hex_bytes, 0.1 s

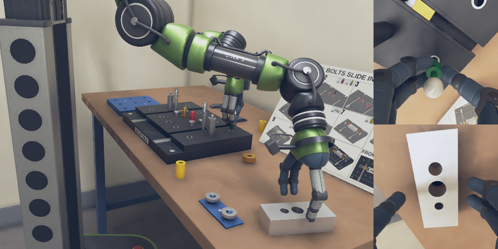R 243 352 583, 0 100 0, -16 0 99, 73, tips 0 -46 146, 12 44 147, -12 45 147. L 160 325 997, 0 100 0, 54 0 84, 8, tips 0 13 145, 12 -12 146, -12 -11 146. Base. Camera 413, 2 33 94, 100 -5 0

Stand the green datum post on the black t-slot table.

8008008008008008006A68008008008008008008008008007FA7FE81E7FA7FA7FFFFF800800800800800800800800800800800800
